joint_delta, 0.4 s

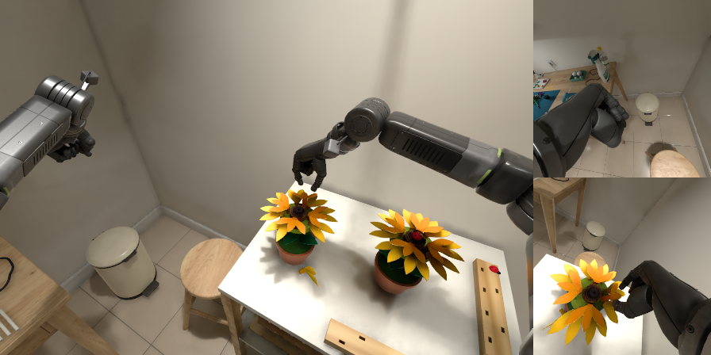R joints 79 59 -73 97 86 -63 3, 511 -258 1047, -7 1 -100, 82 57 -5, 12, tips 15 28 124, 15 66 126, 6 43 74, -10 40 67, -21 39 60. L joints 87 17 -69 41 36 -82 96, 730 276 1097, 31 -14 -94, -37 -93 2, 0, tips 21 -44 80, 18 -47 124, 6 -44 74, -10 -40 67, -22 -39 60. Torso joints 362. Base. Head -16 39. Camera 78 -25 1464, 74 -21 -64, -28 -96 0

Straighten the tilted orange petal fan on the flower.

R461491537437640497230499t500499500i501500500m500500500r500500500l501500500 L500500500499500500500500t501500500i500500500m500500500r500500500l500500500
